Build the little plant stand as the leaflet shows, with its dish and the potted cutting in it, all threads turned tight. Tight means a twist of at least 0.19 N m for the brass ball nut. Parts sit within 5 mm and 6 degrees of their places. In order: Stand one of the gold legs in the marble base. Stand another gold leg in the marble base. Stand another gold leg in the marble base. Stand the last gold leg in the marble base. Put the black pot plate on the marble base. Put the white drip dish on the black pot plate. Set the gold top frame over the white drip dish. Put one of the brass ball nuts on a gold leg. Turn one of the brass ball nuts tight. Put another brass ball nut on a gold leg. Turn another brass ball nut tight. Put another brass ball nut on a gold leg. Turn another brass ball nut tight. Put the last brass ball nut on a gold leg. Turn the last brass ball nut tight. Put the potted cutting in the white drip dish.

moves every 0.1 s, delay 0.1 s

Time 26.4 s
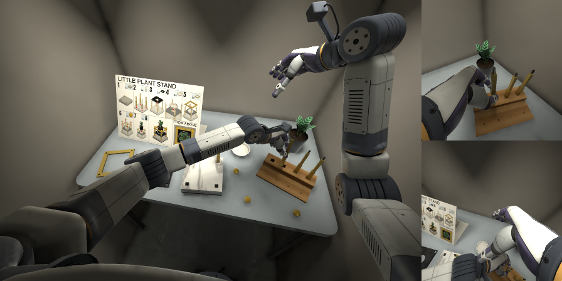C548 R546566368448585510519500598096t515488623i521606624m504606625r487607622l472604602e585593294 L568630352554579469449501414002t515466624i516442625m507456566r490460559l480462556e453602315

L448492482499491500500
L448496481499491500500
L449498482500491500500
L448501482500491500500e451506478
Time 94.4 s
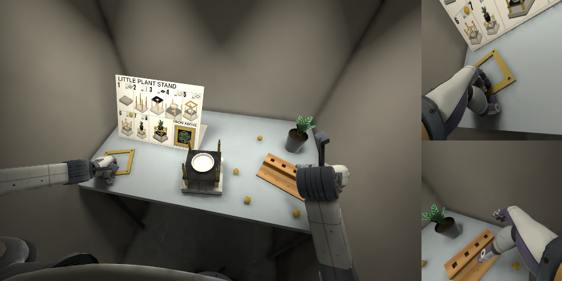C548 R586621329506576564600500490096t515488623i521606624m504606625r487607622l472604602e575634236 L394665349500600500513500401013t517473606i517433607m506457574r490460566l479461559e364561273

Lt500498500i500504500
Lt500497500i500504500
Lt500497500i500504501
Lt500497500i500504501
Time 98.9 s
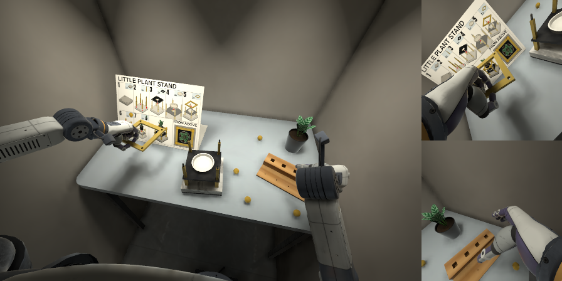C548 R586621329506577564600500490096t515488623i521606624m504606625r487607622l472604602e575634236 L424627361502600503449504414004t517467606i518440609m507457566r491459558l482466561e364557274

L535472503502518499500
L536475500501519499500
L536476500501519499500
L536478498501518499500
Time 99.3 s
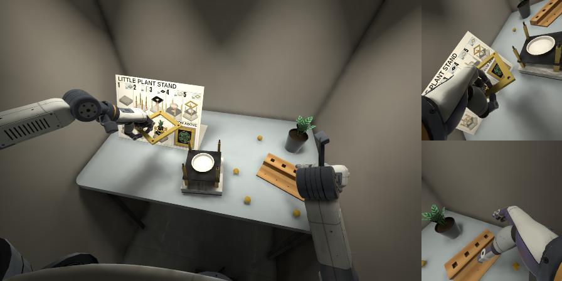C548 R586621329506577564600500490096t515488623i521606624m504606625r487607622l472604602e575634236 L439615362504600504427505432004t517467606i518440609m507457566r491459558l482466561e367557282

L536480496501518499500
L535482493500519499500
L533485490500519498500
L533488488500518498500
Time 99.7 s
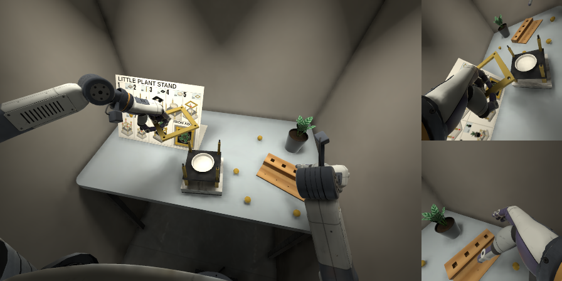C548 R586621329506577564600500490096t515488623i521606624m504606625r487607622l472604602e575634236 L456606360506600503410507458004t517467606i518440609m507457566r491459558l482466561e374559293

L531493486500518499500
L530498484501519499500
L527504483500518498500e513505515
L524513482500518498500e512507513
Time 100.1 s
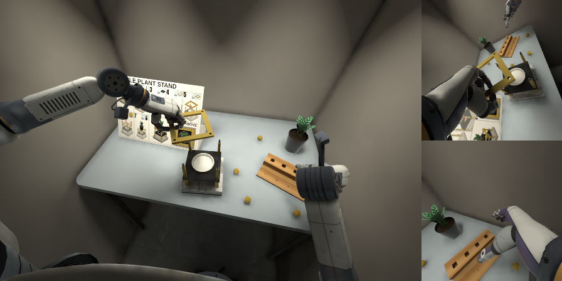C548 R586621329506577564600500490096t515488623i521606624m504606625r487607622l472604602e575634236 L468604355508600502402508480004t517467606i518440609m507457566r491459558l482466561e378560299

L520521483500517498500e511509511
L513525488500513499500
L506523494500509499500
L502513497500505499500
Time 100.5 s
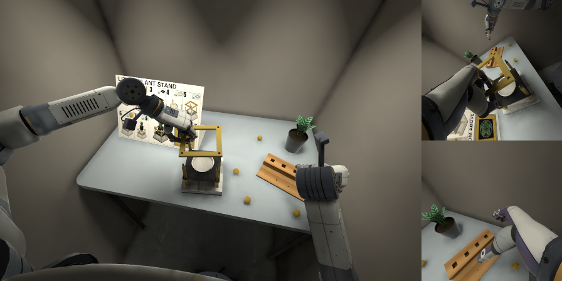C548 R586621329506577564600500490096t515488623i521606624m504606625r487607622l472604602e575634235 L477612348510600500401510504004t517467606i518440609m507457566r491459558l482466561e382564304

L500504499
hold
hold
L499506499499500500500
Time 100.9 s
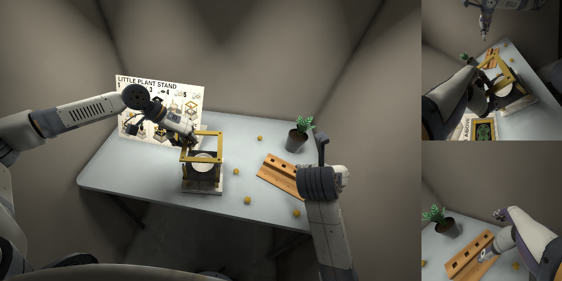C548 R586621329506577564600500490096t515488623i521606624m504606625r487607622l472604602e575634235 L477615347510599500401510508004t517467606i518440609m507457566r491459558l482466561e383566304

L499512499499501500500
L499513499499502500500
L499510499
L500508499
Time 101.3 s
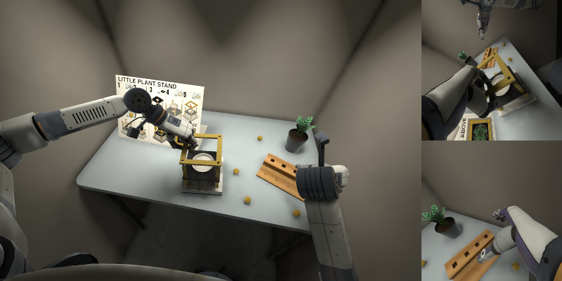C548 R586621329506577564600500490096t515488623i521606624m504606625r487607622l472604602e575634235 L477620347510599498401510510004t517467606i518440609m507457566r491459558l482466561e384568304

L500506500
L500505500
L500506500
L500507500
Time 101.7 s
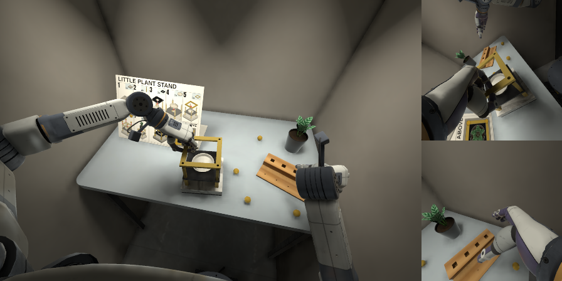C548 R586621329506577564600500490096t515488623i521606624m504606625r487607622l472604602e575634235 L477622347510600498401510510004t517467606i518440609m507457566r491459558l482466561e384569304

L500507500
hold
L500501499
hold
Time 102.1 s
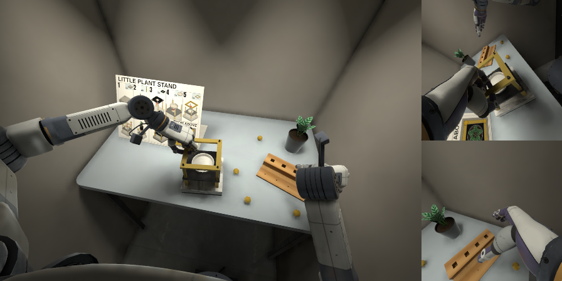C548 R586621329506577564600500490096t515488623i521606624m504606625r487607622l472604602e575634235 L477625347510600498401510510004t517467606i518440609m507457566r491459558l482466561e384570304

L500500500
Lt502486493i503515491l500500501
Lt501495498i501506498
Lt499501500i499499500l501500500
Lt499504501i498497500l501500499
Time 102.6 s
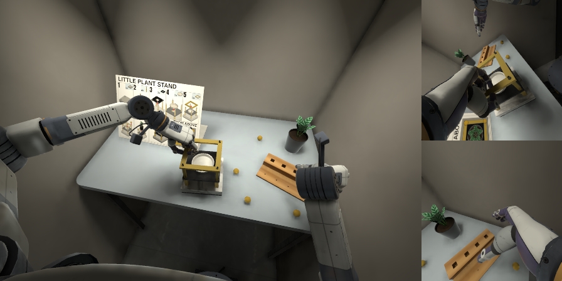C548 R586621329506577564600500490096t515488623i521606624m504606625r487607622l472604602e575634235 L477625347510600498401510510004t518468607i519440609m507457566r491459558l481466562e384570304

Lt500506501i499495499
Lt499510500i498489499m500500504r500500502l499498499
Lt500505499i499492499m500500506l499498500
Lm500500506r499501506l499498501
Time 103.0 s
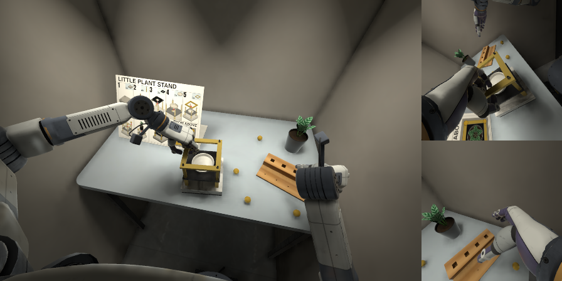C548 R586621329506577564600500490096t515488623i521606624m504606625r487607622l472604602e575634235 L477625347510599498401510510017t517476607i517431608m507457568r491459559l481465560e384570304

Lm500500504l499497499
Li500501500m500500503r500500504
Lr500500502
Lr500500502l500499500
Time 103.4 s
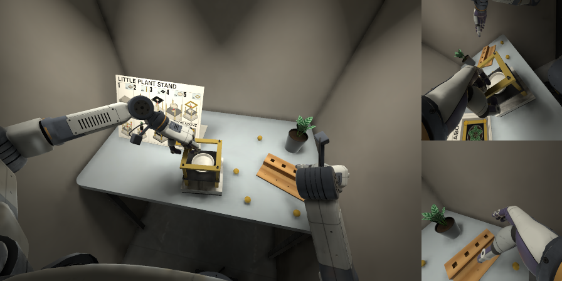C548 R586621329506577564600500490096t515488623i521606624m504606625r487607622l472604602e575634235 L477625347510599498401510510018t517476606i517430608m507457574r490460565l479462560e384570304

L500499500
hold
hold
hold
L500489500
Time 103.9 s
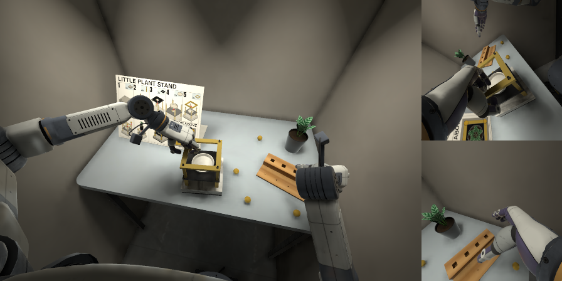C548 R586621329506576564600500490096t515488623i521606624m504606625r487607622l472604602e575634235 L477625347510599498401510510018t517476606i517430608m507457574r490460566l479461560e384570304

L500478500
L500475500
L500478500e499489502
L500487500
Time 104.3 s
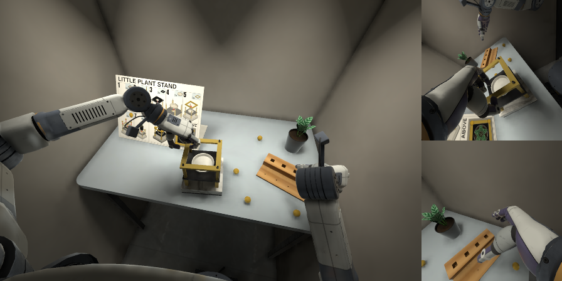C548 R586621329506576564600500490096t515488623i521606624m504606625r487607622l472604602e575634236 L477617347510599498401510510018t517476606i517430608m507457574r490460566l479461560e384567304

L500495500
hold
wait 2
Lt500502504i500496506m499500505
Lt500511514i501485515m499498521
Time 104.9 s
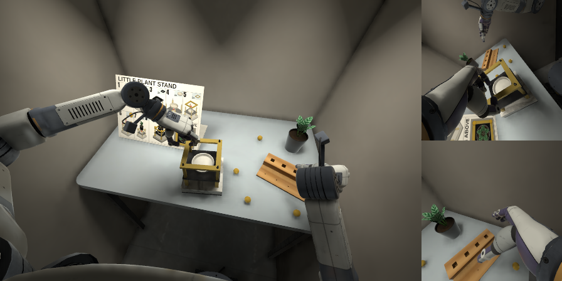C548 R586621329506576564600500490096t515488623i521606624m504606625r487607622l472604602e575634236 L477614347510599498401510510018t517476606i517430608m507457574r490460566l479461560e383565305

Lt502524517i504473516m498477542
Lt498531511i506471508m500445543
Lt498524503i505484502m501447527
Li503494499m502463508
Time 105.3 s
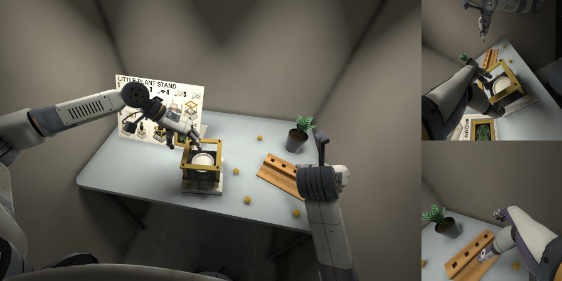C548 R586621329506577564600500490096t515488623i521606624m504606625r487607622l472604602e575634236 L477614347510599498401510510081t517505624i521398625m505420623r490460566l479461560e383565304

Lt499504499i502498499m501483500
hold
hold
hold
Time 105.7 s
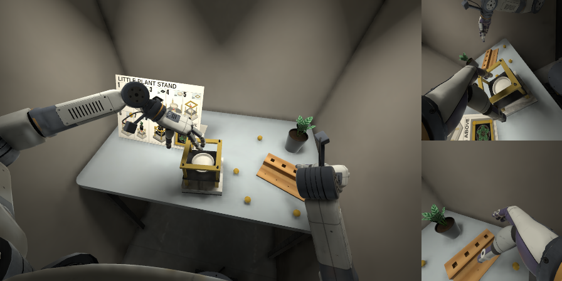C548 R586621329506577564600500490096t515488623i521606624m504606625r487607622l472604602e575634236 L477614347510599498401510510096t515512623i523399626m506394625r490460566l479461560e383565304

L507492500504500499500t500487502i500506500m500508500
L516485501508499497500t500483502i500509500m500512500
L529483501512498495500t500486501m500512500
L541486500514497493500t500491499i500509499m500512500
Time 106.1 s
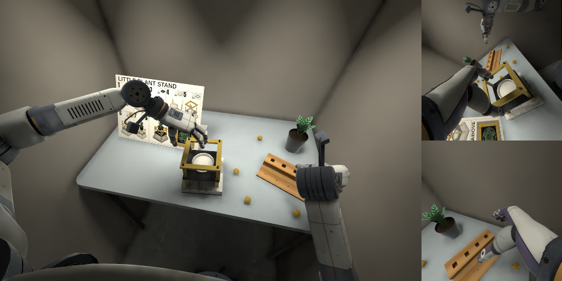C548 R587621329506576564600500490096t515488623i521606624m504606625r487607622l472604602e575634236 L483609348514599509401513510076t515497625i523407626m506405625r490460566l479461560e384564306

L549491498514497492500t500491500i500510500m500512500
L550497496512496491500t499487500i500511500m500512500
L550503493509496491500i500511500m500512500e521509516
L549508490506496491500t500497500i500501500m500502500
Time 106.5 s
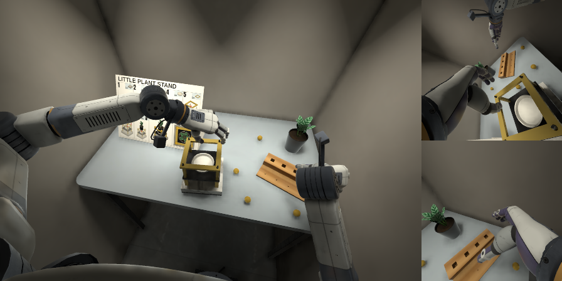C548 R586621329506577564600500490096t515488623i521606624m504606625r487607622l472604602e575634236 L502607347523594525403522508052t515486625i523418626m506418625r490460566l479461560e390566310

L549514486503495492500t501486497i500507499m500507498r500500498l500499498
L545520482499493493500t500498499i500503499m500503499r500500499l500500499
L540526479495492496500t501486497i499510498m500510498r500500498l500500498
L534531476492492500500t500505501i500500501m500500501r500500501l500500501
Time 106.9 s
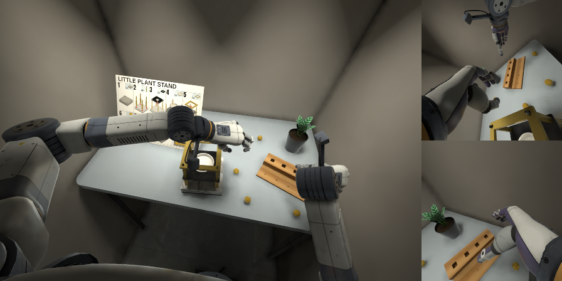C548 R586621329506577564600500490096t515488623i521606624m504606625r487607622l472604602e575634236 L522613341530591529405532500037t515477623i523425625m506425624r490460565l478461559e401575316

L528535474490492504500m500499501
L521538473488491506500i501497501
L515539474488491509500
L509540475488491511500
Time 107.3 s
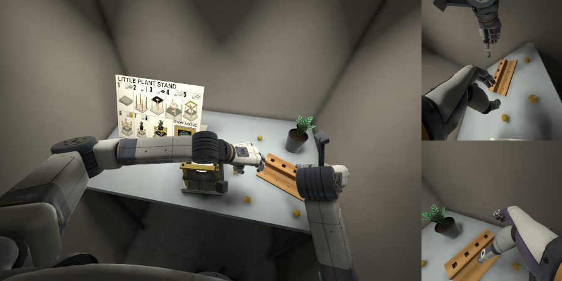C548 R586621329506577564600500490096t515488623i521606624m504606625r487607622l472604602e575634236 L533629330522596517404524484040t515480624i524425626m506426625r490460566l478461559e415590317

L505540478489492511500
L502539481490493511500
L500533488492494509500
L500526493495495507500e511507498
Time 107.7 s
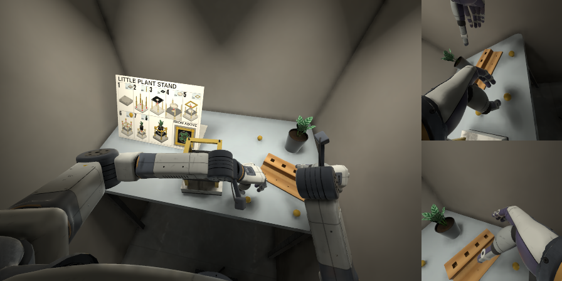C548 R586621329506577564600500490096t515488623i521606624m504606625r487607622l472604602e575634236 L534645320505600503404505471041t515481624i524425626m506426625r490460566l478461559e425599315

L500515497498497504500
hold
hold
hold
L500509500
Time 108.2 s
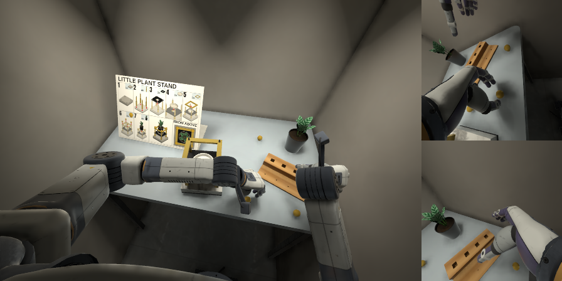C548 R586621329506576564600500490096t515488623i521606624m504606625r487607622l472604602e575634236 L534651319500600500406500467041t515481624i524425626m506426625r490460566l478461559e428601314

L501518501
L501521500
L500517500
L499511500
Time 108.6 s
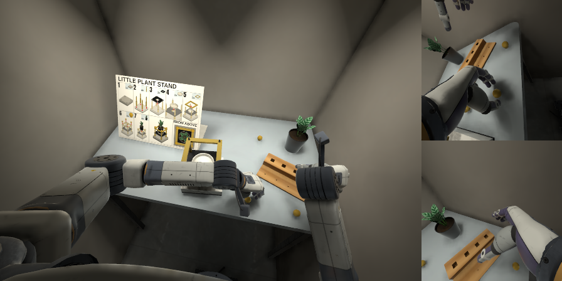C548 R586621329506577564600500490096t515488623i521606624m504606625r487607622l472604602e575634235 L534656319500600500405500467041t515481624i524425626m506426625r490460566l478461559e428604312

hold
hold
hold
Lt500494500i500506500m500505500
hold
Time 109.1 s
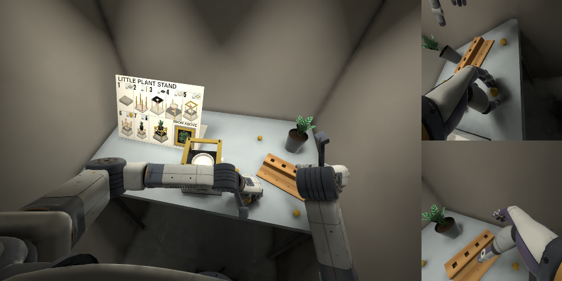C548 R586621329506577564600500490096t515488623i521606624m504606625r487607622l472604602e575634236 L534659319500600500405500467040t515481624i524425626m506426625r490460566l478461559e428605311

Li500506500m500505500
Lt500496500i500506500m500505500
Lt500496500i500506500m500505500
Lt500496500i500506500m500505500
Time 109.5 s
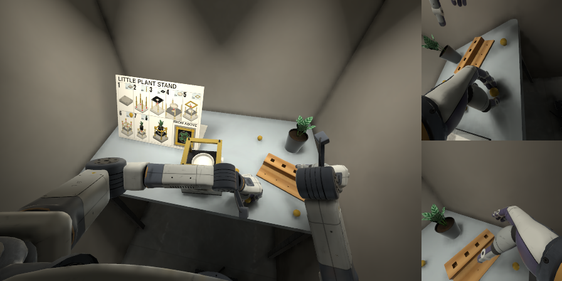C548 R586621329506576564600500490096t515488623i521606624m504606625r487607622l472604602e575634236 L534659319500600500406500467026t515474624i524434626m506433625r490460566l478461559e428605311

Lt500496500i500506500m500505500
Lt500498500i500501500m500505500
Lt500501500m500505500
Lt500492498i499506498m500502499
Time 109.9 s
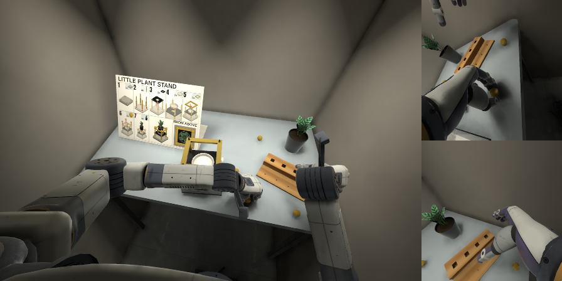C548 R586621329506577564600500490096t515488623i521606624m504606625r487607622l472604602e575634236 L534659319500600500406500467020t515472625i524437626m506438626r490460566l478461559e428605311

Lt501483495i498510497m500505497r500500497l501500497
hold
Lt502484495m500506497r500500497
Lr500500497l501499498
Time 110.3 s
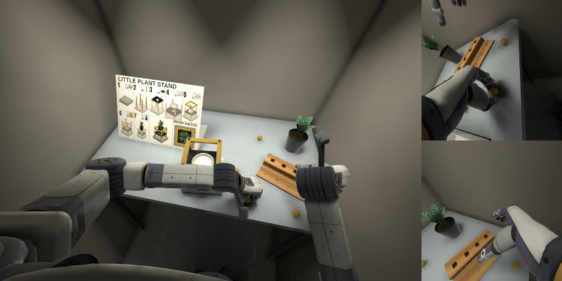C548 R586621329506577564600500490096t515488623i521606624m504606625r487607622l472604602e575634236 L534659319500600500406500467017t515471624i524439626m506438625r490460563l479461557e428605311

Ll501499498
Lt501485496i499509497r500500497l500500498
Lr500500497l500500498
Ll501501502
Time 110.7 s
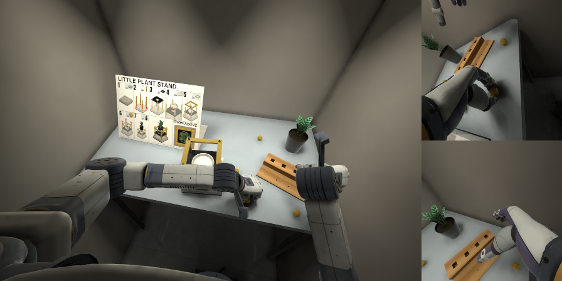C548 R586621329506577564600500490096t515488623i521606624m504606625r487607622l472604602e575634236 L534659319500600500406500467017t515470624i524439626m506438625r490460560l479460554e428605311

hold
hold
Ll501501502
hold
Ll501501501
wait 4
R500499500 L500498500
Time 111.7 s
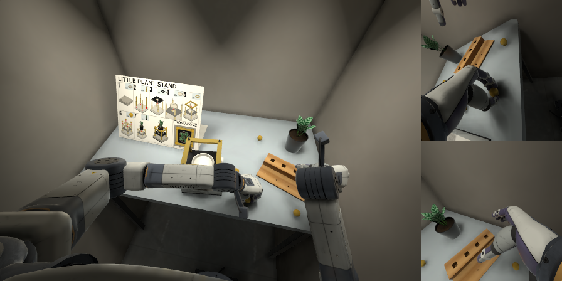C548 R586621329506577564600500490096t515488623i521606624m504606625r487607622l472604602e575634236 L534659319500600500406500467017t515471624i525439625m506439625r490460559l480462557e428605311

R500494500e500494501 L500494500e500493501
R500488500e500488501 L500488500e500487501
R500482500e500482501 L500482500e500482500
R500477499e499480502 L500477500e500479501
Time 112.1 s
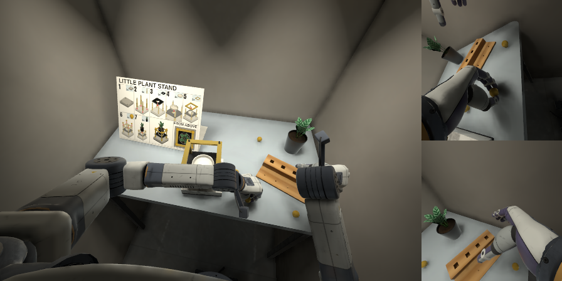C548 R586620329506577564600500490096t515488623i521606624m504606625r487607622l472604602e575634236 L534659319500600500406500467017t515471624i525439625m506439625r490460559l480462557e428604312

R500473500e499478504 L500473500e500477501
R500477500e500478502 L500476500e500478501
R500480500e500479501 L500479500e500479500
R500480500e500480501 L500480500e500480500
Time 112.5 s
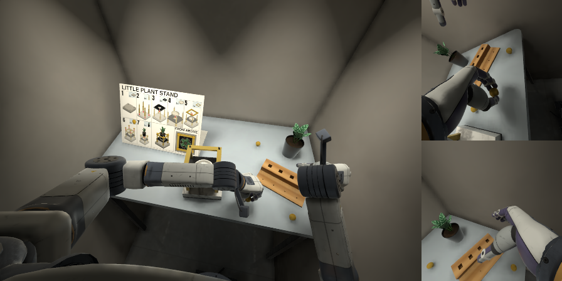C548 R587619329506577564600500490096t515488623i521606624m504606625r487607622l472604602e575635237 L534657319500600500406500467017t515471624i525439625m506439625r490460559l480462557e428605312

R500480500e500480501 L500481499e500480500
R500480500e500480501 L500480499e500480500
R500481500e500480500 L500480500e500481500
R500482500e500480499 L500481500e500481499
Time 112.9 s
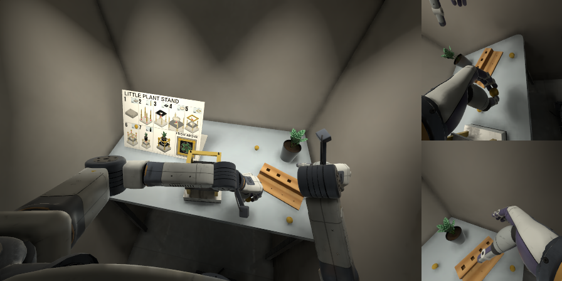C548 R587619329506577564600500490096t515488623i521606624m504606625r487607622l472604602e575634237 L534657319500600500406500467017t515471624i525439625m506439625r490460559l480462557e428604312

R500481500e500479499 L500481500e500480499
R500479500e500479501 L500479500e500479500
R500479500e500479501 L500479500e500479500
R500480500e499480500 L500480500e500479500
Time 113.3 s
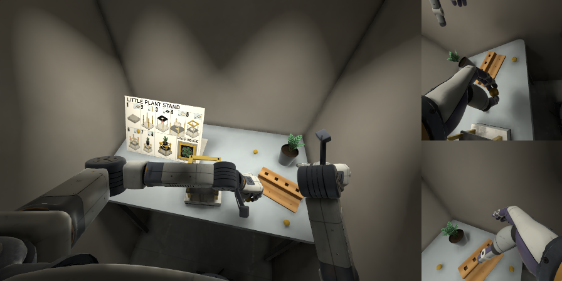C548 R587619329506577564600500490096t515488623i521606624m504606625r487607622l472604602e575635237 L534657319500600500405500467017t515471624i525439625m506439625r490460559l480462557e428605312

R500480500e499479500 L500480500e500480500
R500479500e500479500 L500479500e500479500
R500482500e500479498 L500482500e500480499
R500488500e500481496 L500487500e500483498
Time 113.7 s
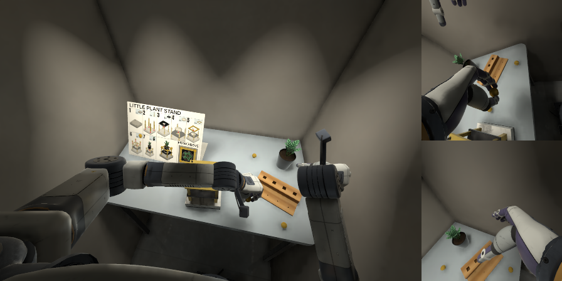C548 R587619329506577564600500490096t515488623i521606624m504606625r487607622l472604602e575634237 L534658319500600500406500467017t515471624i525439625m506439625r490460559l480462557e428604312

R500494500e500489497 L500494500e500490499
Re500497499
hold
hold
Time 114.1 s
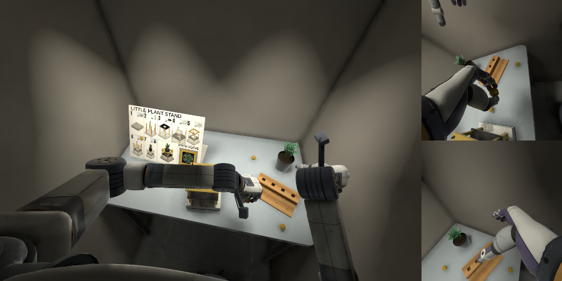C548 R587621329506577564600500490096t515488623i521606624m504606625r487607622l472604602e575634236 L534659319500600500405500467017t515471624i525439625m506439625r490460559l480462557e428604312

hold
L496491500502497497500
L490484501505495493500
L480482502508492490500
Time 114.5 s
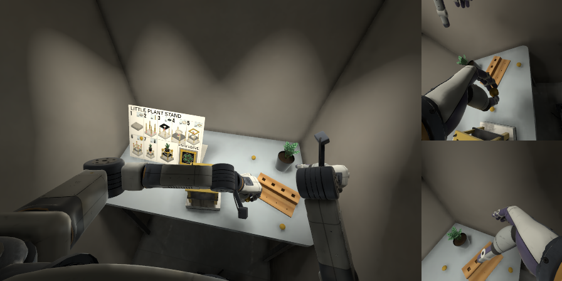C548 R586621329506577564600500490096t515488623i521606624m504606625r487607622l472604602e574634235 L532656320504600504407505464017t515471624i525439625m506439625r490460559l480462557e424605310

L470483504510490488500
L461485506510489488500
L455487508510488489500
L451490509508487493500
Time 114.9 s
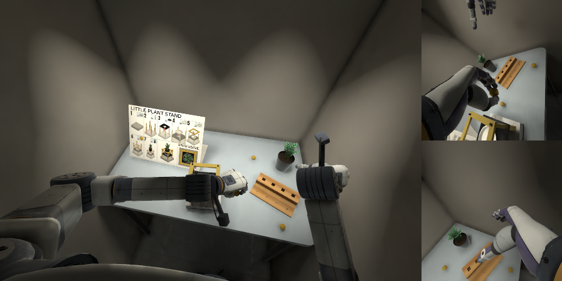C548 R587621329506576564600500490096t515488623i521606624m504606625r487607622l472604602e575634235 L518649323519596520416526452017t515471624i525439625m506439625r490460559l480462557e405607297

L448493510505486496500
L446496512500486499500e460481477
R500500500 L447499513496486503500e466476486
L452501514492486506500e475475495
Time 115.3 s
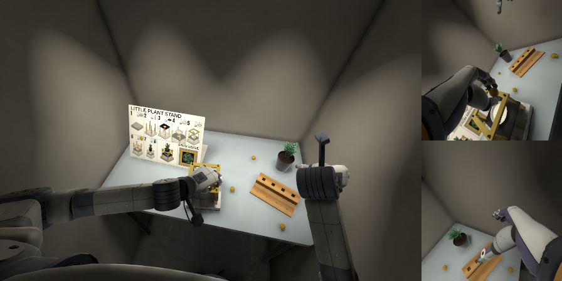C548 R587621329506576564600500490096t515488623i521606624m504606625r487607622l472604602e575634236 L498647327518595526427530439017t515471624i524439625m506439625r490460559l480462557e391603288

L457505512488487507500
L464507511486488507500
L472511509486490507500
L481513507488492506500
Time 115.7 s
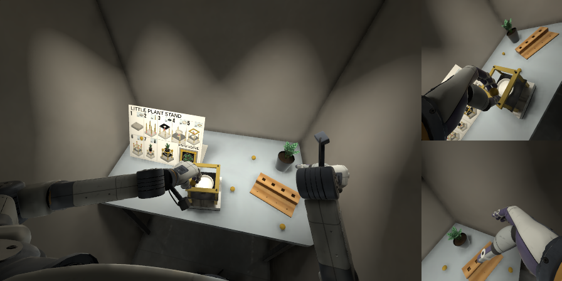C548 R587621329506576564600500490096t515488623i521606624m504606625r487607622l472604602e575634235 L479650332504600508439509421017t515471624i524439625m506439625r490460559l480462557e382593287

L489514504491494504500
L496508502
hold
L500500500500500500500
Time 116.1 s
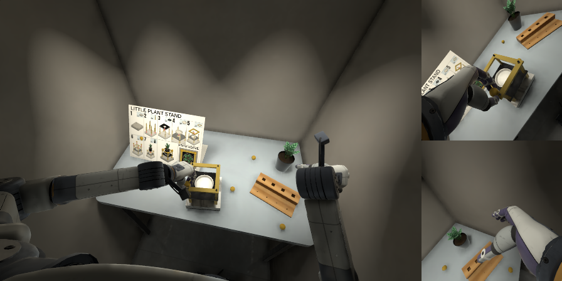C548 R587621329506577564600500490096t515488623i521606624m504606625r487607622l472604602e575634235 L476654333500600500443500418017t515471624i525439625m506439625r490460559l480462557e383593288

hold
hold
L500504500
L501508499
L501509499
